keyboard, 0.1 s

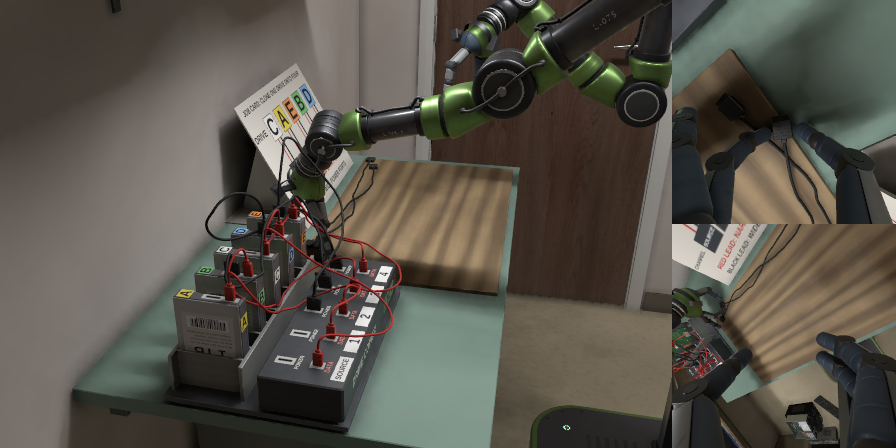R 262 421 1548, -33 92 -19, 70 38 60, 70, tips 0 -44 145, 12 43 146, -12 43 146. L -70 664 1344, -2 99 -13, -59 9 80, 62, tips 0 22 146, 12 -93 137, -12 -21 148. Base. Camera 690, -1 43 90, 100 2 0

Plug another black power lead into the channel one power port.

R> x1 L> middle 0 -2 -1
